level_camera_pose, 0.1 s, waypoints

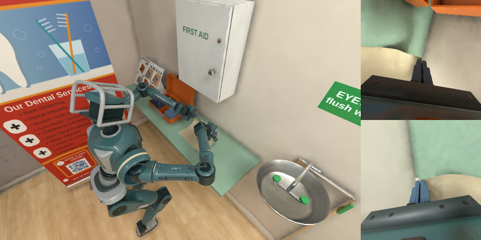R 208 849 751, 57 71 41, -48 69 -54, 2. L 84 841 929, 57 71 42, 57 -70 42, 2. Base. Camera 935, -3 69 73, 100 4 0
R552712438557571541452569446002 L521710482557571542557430542002 B500500500

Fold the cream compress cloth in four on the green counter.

R553712438557571541452569446000 L522710483557571542557429542000
